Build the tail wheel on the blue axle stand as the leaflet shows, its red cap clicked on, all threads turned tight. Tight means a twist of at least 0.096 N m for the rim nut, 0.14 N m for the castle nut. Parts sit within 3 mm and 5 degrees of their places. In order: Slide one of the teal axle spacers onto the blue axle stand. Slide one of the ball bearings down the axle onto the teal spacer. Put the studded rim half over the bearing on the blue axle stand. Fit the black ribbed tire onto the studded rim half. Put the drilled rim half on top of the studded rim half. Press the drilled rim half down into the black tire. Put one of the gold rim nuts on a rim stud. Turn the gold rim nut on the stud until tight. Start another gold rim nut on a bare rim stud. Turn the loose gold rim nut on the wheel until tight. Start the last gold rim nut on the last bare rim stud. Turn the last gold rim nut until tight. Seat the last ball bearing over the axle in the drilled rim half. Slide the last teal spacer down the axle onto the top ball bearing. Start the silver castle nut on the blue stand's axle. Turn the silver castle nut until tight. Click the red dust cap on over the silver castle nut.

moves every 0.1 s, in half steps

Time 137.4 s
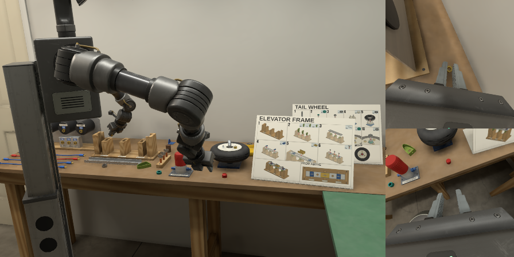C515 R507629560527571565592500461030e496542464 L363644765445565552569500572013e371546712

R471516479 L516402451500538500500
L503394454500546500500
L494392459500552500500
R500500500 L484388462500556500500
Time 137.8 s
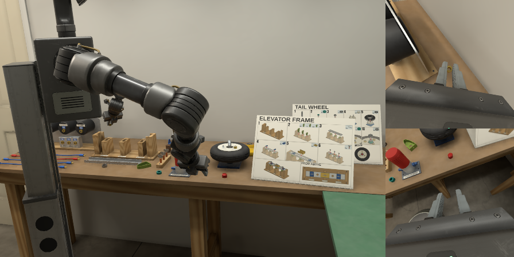C515 R504631558527571565592500461030e494545460 L364623756464565566588500548013e353526715

L479396465500554500500
L478414473499548502500e401374457
L481430480498542499500e414390450
L483440486498538499500
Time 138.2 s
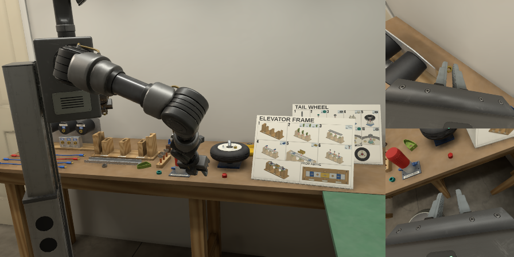C515 R504631558527571565592500461030e494545460 L360605750488566574599500516013e334501708

L483444489500536500500
L487454494501532498500
L493472499501520498500
hold
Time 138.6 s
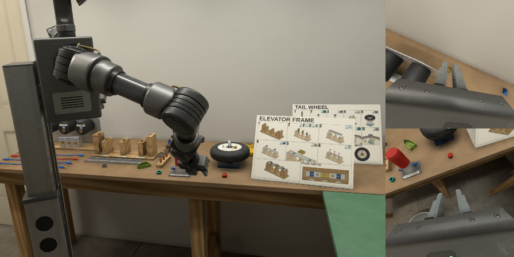C515 R504631558527571565592500461030e494545460 L357596748503566575600500496013e327488701

hold
hold
hold
hold
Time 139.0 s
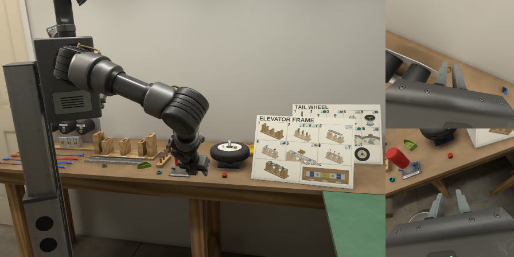C515 R504631558527571565592500461030e494545460 L357597748504566575600500495013e327488701

B500500498
B500500490
B500500476
L503500500 B500500461
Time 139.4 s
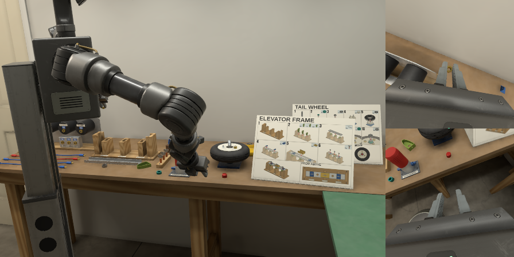C515 R503631554529571564591500459030e491545457 L363597749506566575600500492013e331488702

L504498498 B500500449
R501500496 L505498497 B500500439
B500500432
R500500497 L501500498 B500500427
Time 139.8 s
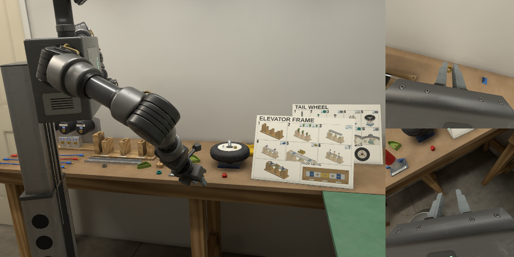C515 R502631532540571558583500444030e472545438 L397596748519566573597500475013e357489708

B500500425
B500500425
B500500429
B500500435
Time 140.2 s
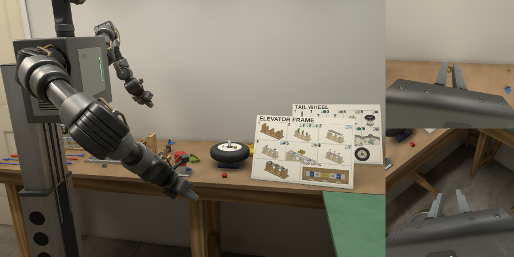C515 R493631505551571548568500427030e444545420 L439596739534566567589500455013e391489708

B500500444
B500500455
L499500502 B500500469
R500498503 L498500503 B500500484
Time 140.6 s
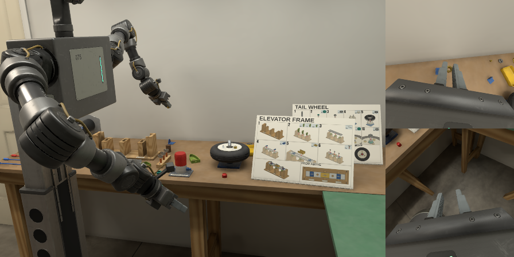C515 R485631489558571541558500418030e425545412 L463596728543566562582500443013e412489705

R502498504 L495500503 B502500495
B508500500
B516500501
B526500501
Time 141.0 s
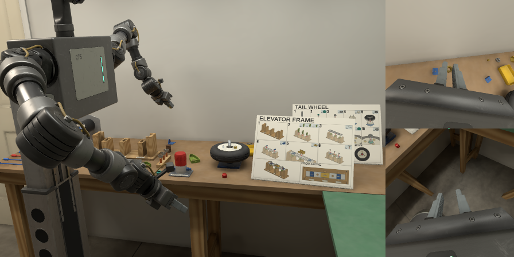C515 R487631488558571540557500418030e427545411 L466596728544566561582500442013e416488704

B534500500
B542500500
B549500500
B555500500
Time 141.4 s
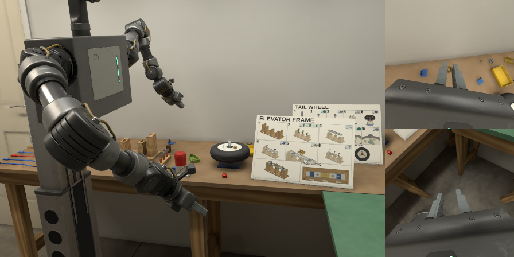C515 R504631483558571540557500418030e444545407 L483596723544566561582500442013e432488699

B560500500
B565500500
B569500500
B570500500
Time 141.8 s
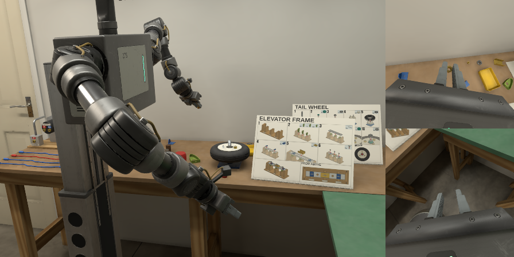C515 R531631476558571540557500418030e470545399 L510596716544566561582500442013e458488692

B572500500
B571500500
B571500500
B569500500
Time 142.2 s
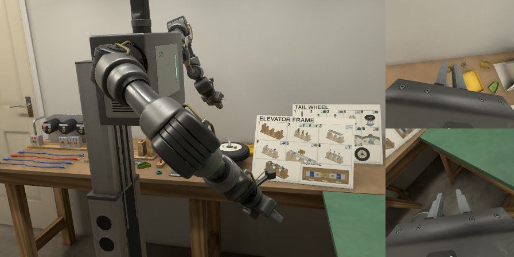C515 R560631468558571540557500418030e499545391 L539596708544566561582500442013e488488684

B565500500
B560500500
B554500500
B549500500
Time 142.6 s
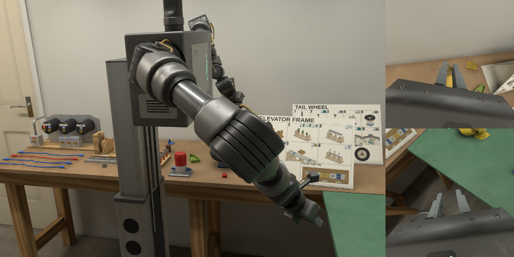C515 R586632461558571540557500418030e524545385 L565596701543566561582500442013e513488677

B541500500
B534500500
B525500500
B516500500
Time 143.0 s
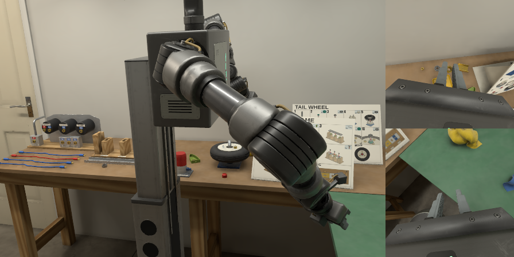C515 R600632457558571540557500418030e539545381 L579597697543566561582500442013e527488673

B508500500
B502500504
B499500513
B499500525
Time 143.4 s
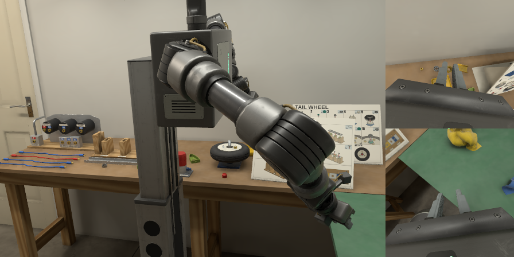C515 R602631458557571541558500419030e542545381 L578596697543566562582500443013e527488673

R500500503 L499500502 B500500536
B500500546
L499500502 B500500555
R500500503 L496500502 B500500563
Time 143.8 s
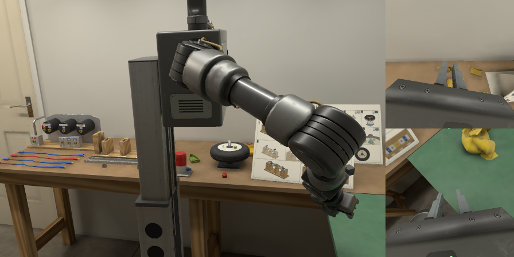C515 R610631473552571548568500427030e560545389 L555596707534566567589500454013e508488677

B500500570
B500500575
R500500500500498500500 B500500578
L500500500 B500500579
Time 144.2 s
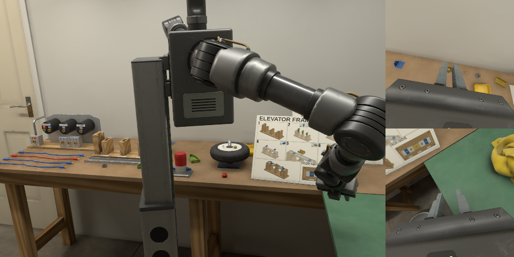C515 R618631500540571558582500443030e588545407 L514596716519566573597500474013e474488676

B500500581
B500500580
B500500578
L498500499500498500500 B500500573
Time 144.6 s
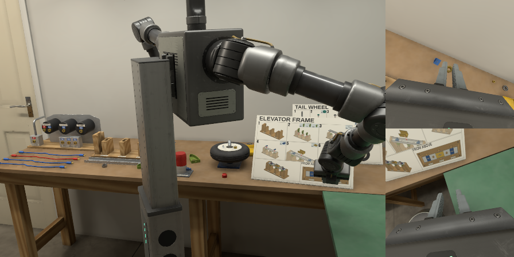C515 R620631530525571566594500465030e613545432 L468596716502566575600500498013e439488668

B500500568
L501498498 B500500561
B500500552
L503498500 B500500543
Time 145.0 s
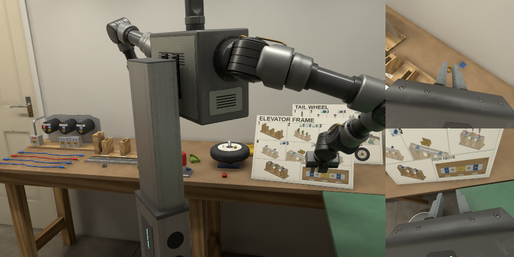C515 R617631553512571569598500482030e628545456 L433596708487566574599500517013e414488655

B500500533
R501500498 L503500500 B500500521
R502500497 L503500500 B500500511
R502500494500502500500 L504500501
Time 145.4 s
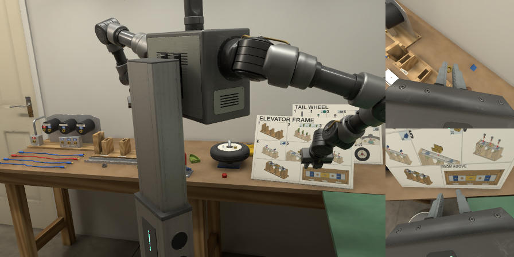C515 R614631562507571570599500490030e632545466 L420596704482566573597500524013e405488650

hold
R500500500
L498500499500502500500
hold
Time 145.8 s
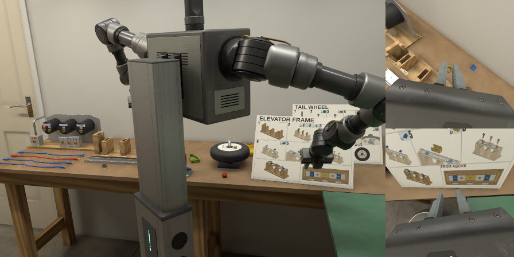C515 R614631562508571570599500489030e632545465 L421596704482566573597500524013e405488650

hold
hold
L523490487500514500500
L551486474500530500500
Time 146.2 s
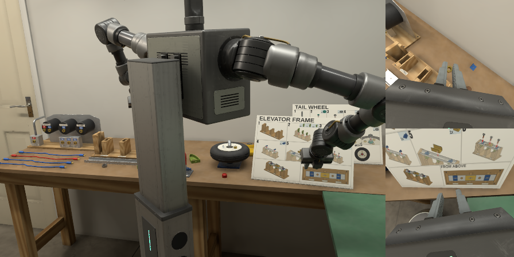C515 R614631562508571570599500489030e632545465 L422596703485566573598500520013e404488649

L583494456500548500500
L606510443500560500500e479546494
L621522437501566498500e487564507
L624528437501564498500e499568520
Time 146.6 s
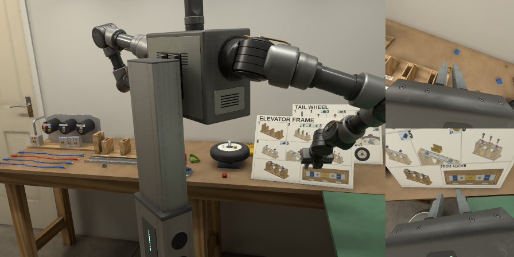C515 R614631562508571570599500489030e632545465 L442597692513566574598500482013e401495648

L625534436501562498500e521566542
L625536436500560500500e547564560
L625540433500560500500e564566568
L622542433500558500500e556564555
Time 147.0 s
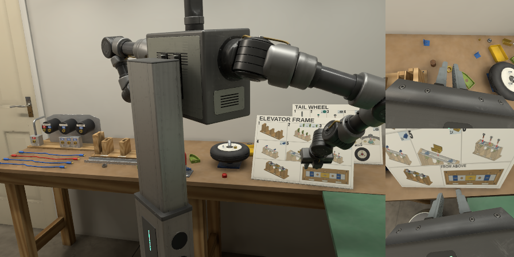C515 R614631562508571570599500489030e632545465 L467604679543566561582500442013e409508659

L620542432500558500500
L620540432500558500500
L617540432500558500500
L617542432498558499500
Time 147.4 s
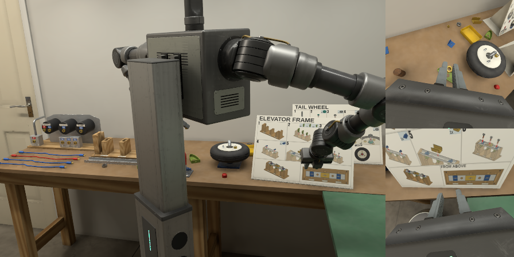C515 R614631562508571570599500489030e632545465 L492613665564566540552501415013e418521666

L619544433498560499500
L616544437500560500500
L611542437500562500500
L601538440499560502500e569540526
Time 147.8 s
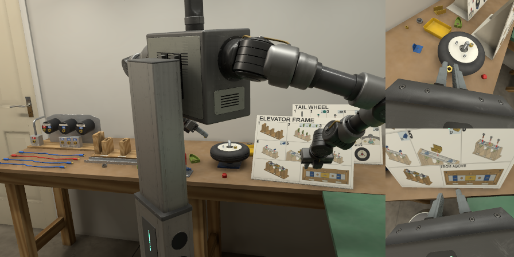C515 R614631562508571570599500489030e632545465 L516622651575565509512500401013e428532671

L580530454499550502500
L558522469499536502500
L529512482499520502500
hold
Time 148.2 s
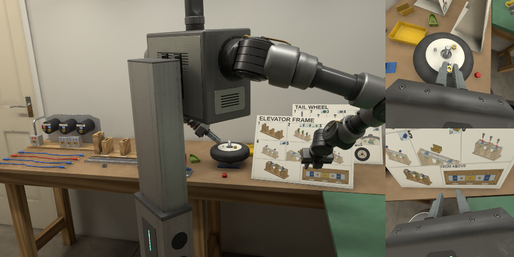C515 R615632562508571570599500489030e632545465 L529627644574566488485500401013e438536674

hold
hold
L500500500
hold
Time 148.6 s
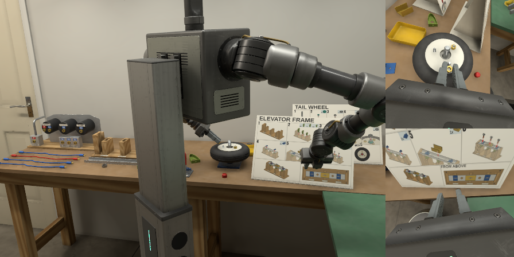C515 R614631562508571570599500489030e632545465 L529627644574566488484500401013e438536674

hold
hold
hold
L517500495
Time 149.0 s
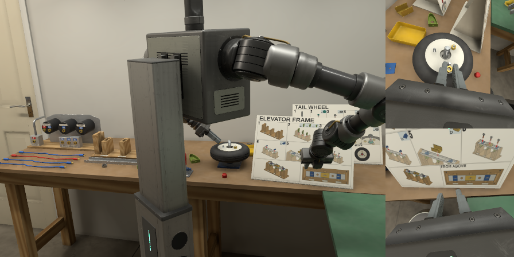C515 R614631562508571570599500489030e632545465 L529627644574566488485500401013e438536674

L533500493
L533504493
L518506496
L507508498
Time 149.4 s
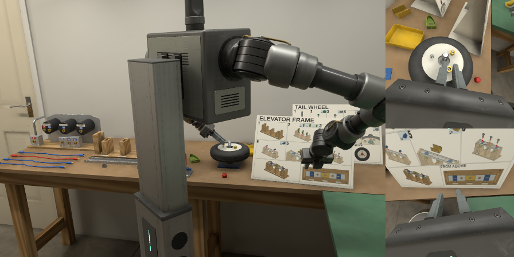C515 R615632562508571570599500489030e632545465 L535628642574566488484500401013e443539675

L500510500
L499512502
L500514500
L501514498
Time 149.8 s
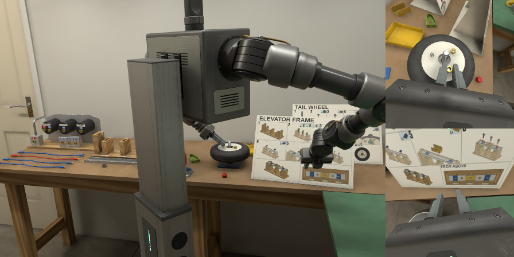C515 R614631562508571570599500489030e632545465 L535630642574566488485500401013e444541675

L500516500
L500510500
hold
L500504500502500501500
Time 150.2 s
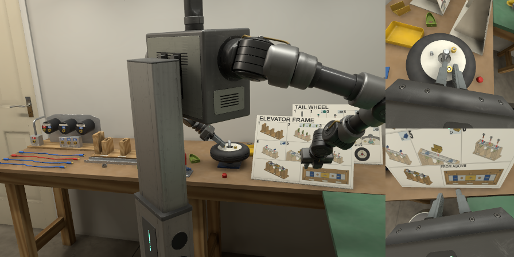C515 R614631562508571570599500489030e632545465 L534631642575565488485500401013e444542675

hold
hold
L500504500500500500510
L500504500500500500507
hold
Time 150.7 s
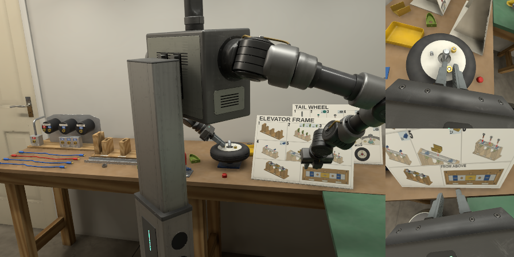C515 R614631562508571570599500489030e632545465 L534632643575565488485500401020e444542675

hold
hold
hold
L498490499
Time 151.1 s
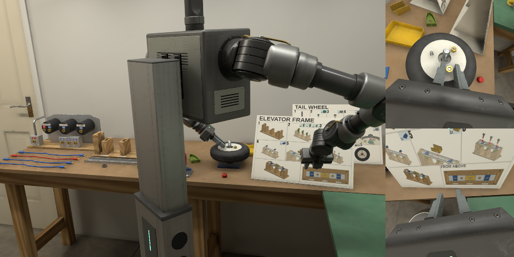C515 R614631562508571570599500489030e632545465 L535632642575565488485500401020e445542675

L498476499
L500462500
L502454501
L502460501501486506500
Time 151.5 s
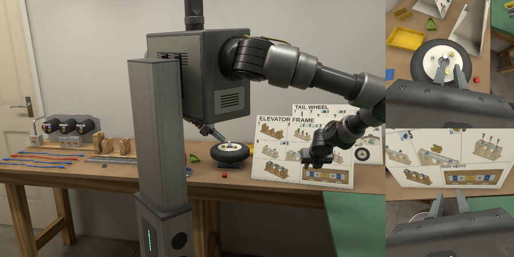C515 R614631562508571570599500489030e632545465 L534624643575566489486500401020e442538675

L503476500500464516500
L503488500499444524500
L504496501496434528500e560522512
L503498500496442525500
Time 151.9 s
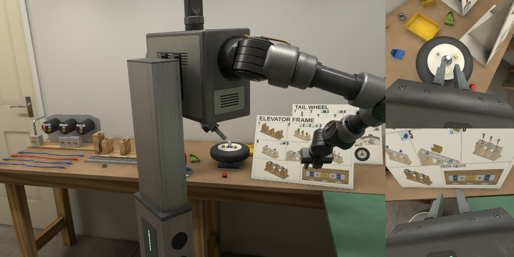C515 R614631562508571570599500489030e632545465 L535622643562577514524499403020e447540676

L502500501496458518500
L500502503499470512500
L498502499497474510500
L500502497494474511500e612470520
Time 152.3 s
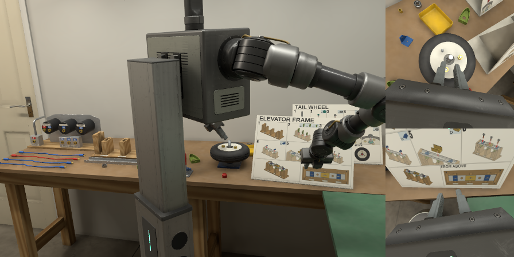C515 R614631562508571570599500489030e632545465 L535622642551582525545499411020e460540679

L500502500494474511500
L500502503494474511500e668440503
L499500504494474511500
L497502508494472511500
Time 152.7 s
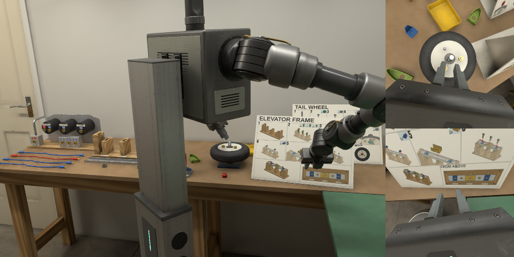C515 R615631562508571570599500489030e632545465 L535622642541586529560498420020e490530680

L495502506496472512500e637464465
L495502506493468512500e598480466
L496502505488454516500e574490471
L496504505481440518500
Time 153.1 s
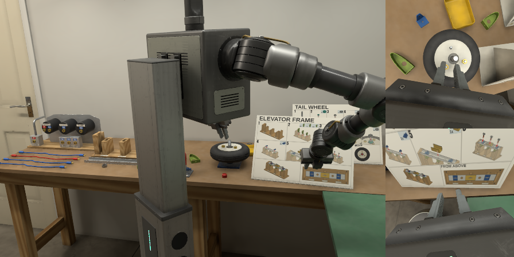C515 R614631562508571570599500489030e632545465 L535622643525591532579499439020e510525674

L496502502478432515500
L494502501476432514500
L493504499474432510500
L494502498472432506500e466486517
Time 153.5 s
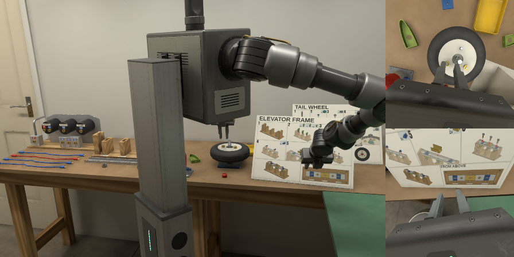C515 R615631562508571570599500489030e632545465 L534622643504597522599500484020e511521674

L494502498472434500500
L495502496473436499500
L495504496474440497500
L497502498478450495500
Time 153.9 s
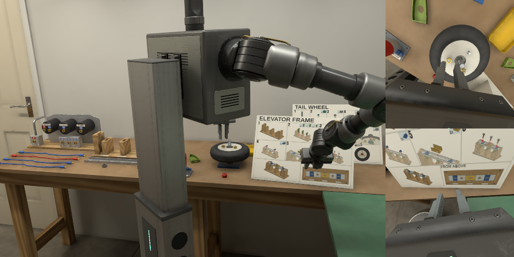C515 R614631562508571570599500489030e632545465 L533623643499600504596500528020e501520678

L498500499488470496500
L498500499
hold
hold
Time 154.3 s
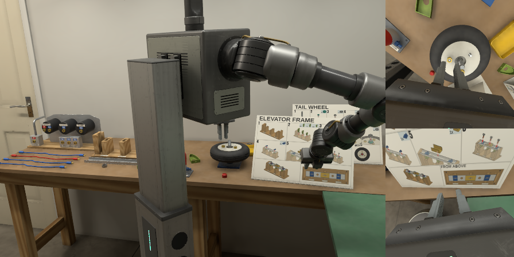C515 R614631562508571570599500489030e632545465 L533623643500600500593500536020e496521679

hold
hold
L499502502
L499518502
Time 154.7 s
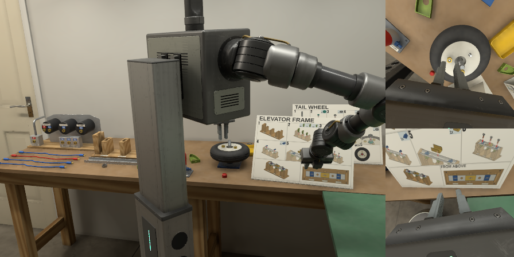C515 R614631562508571570599500489030e632545465 L533623643500600500593500536020e496521679

L499534502e505520497
L498540499e508522496
L500534500
L497530500
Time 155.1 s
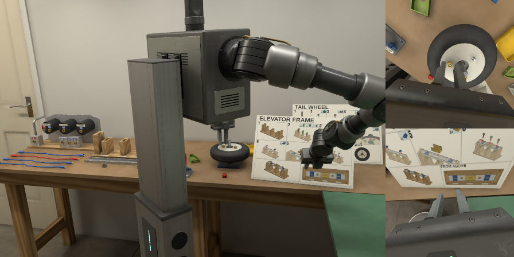C515 R614631562508571570599500489030e632545465 L533631643500600500593500536020e498525678

L500524500
L500514500
hold
hold
L500500500500500500480
